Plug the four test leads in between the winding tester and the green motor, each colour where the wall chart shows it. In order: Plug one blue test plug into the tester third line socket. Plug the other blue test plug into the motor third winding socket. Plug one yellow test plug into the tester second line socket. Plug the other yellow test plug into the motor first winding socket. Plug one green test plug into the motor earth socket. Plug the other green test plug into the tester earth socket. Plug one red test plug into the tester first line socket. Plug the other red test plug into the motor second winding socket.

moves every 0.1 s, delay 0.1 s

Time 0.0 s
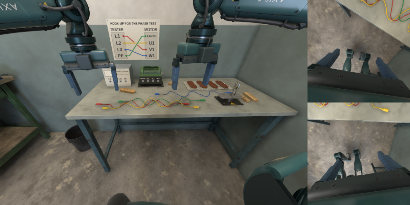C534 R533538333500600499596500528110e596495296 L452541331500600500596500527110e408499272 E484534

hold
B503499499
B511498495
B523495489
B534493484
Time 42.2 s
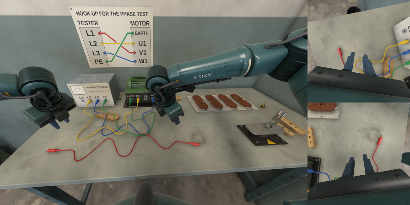C535 R527577326539591517532504405026e578510307 L408576320462590519538497592025e375518259 E496535

R526501481498517499500 L490501479499484500500
R526501481499518500500 L490502479499484501500
R526502482499518500500 L491504481498485501500
R524506483498518500500 L492508482498485500500
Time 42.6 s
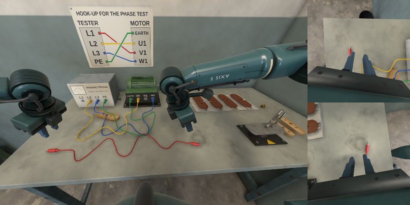C535 R537577319542591506509502400026e585510304 L404576312459591509518498598025e373519256 E496535

R519513485498517500500 L494514485499485500500
R514519488499515500500 L496519489499487500500
R508521493499511500500 L498520494499491500500e501502504
R504518497500508500500 L499517498500494500500
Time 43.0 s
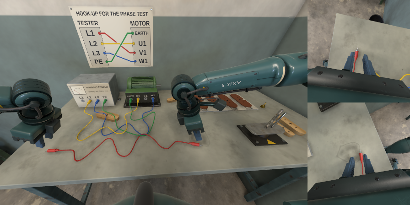C535 R545584313541591493484500401026e593515302 L402584306458591499497500600025e372522255 E496535

R501511499 L500509500
R500504500500501500500 L500503500500499500500
hold
hold
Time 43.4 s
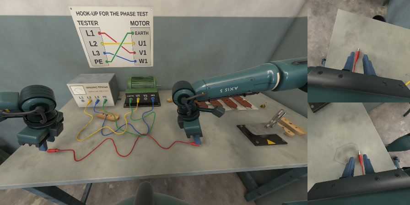C535 R545587312541591492480500402026e593516303 L402586306458591498494500600025e372522256 E496535

R498507500500501500500 L500508499
R496513499500503500500e494502504 L501515499500501500500
R496514499 L501516499e499510503
R498512500500502500500 L500513499e498512502
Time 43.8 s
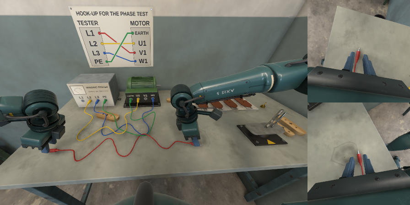C535 R544591312541591491478500403026e591517304 L402591306458591498495500600025e372524257 E496535

R500511500 L500512499e499508502
R500510500 L500510500
L500506501
hold
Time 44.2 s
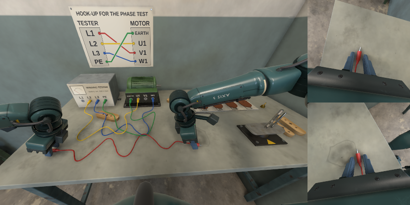C535 R544595312541591490477500403026e590519305 L402595306458591498495500600025e372527258 E496535

hold
R500500500500500500474 L500500499500500500475
hold
L500500500
